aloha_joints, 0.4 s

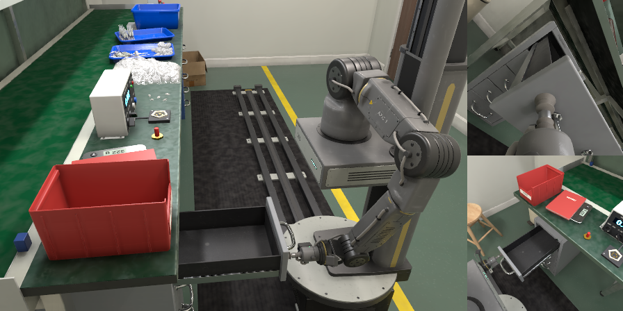R joints -99 94 -12 103 96 -76 -54, 295 267 53, 100 0 0, 0 -34 94, 40. Torso joints 358. Base. Camera 505 952 801, -10 -85 -52, -99 11 0
[-1.730, 1.647, -0.209, 1.804, 1.675, -1.318, -0.940, 1.00, 0.358, 0.000, 0.000, 0.000]

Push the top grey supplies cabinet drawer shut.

[-1.621, 1.692, -0.363, 1.747, 1.553, -1.196, -0.928, 1.00, 0.358, 0.000, 0.000, 0.000]
